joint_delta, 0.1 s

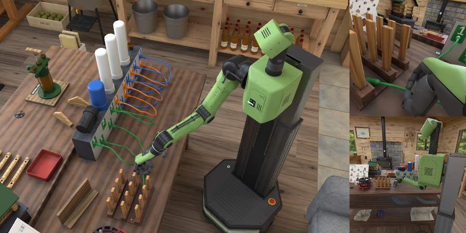R joints 11 14 92 -59 52, 587 -266 817, 30 25 -92, 74 -67 6, 0, tips 18 36 107, 20 52 108, 7 43 68, -10 40 61. Torso joints 726. Base. Camera 1105 500 2345, -45 -46 -76, -72 69 0

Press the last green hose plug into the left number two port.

R460536567478494500t500507497i501494497m500500498r500501497 B500500500
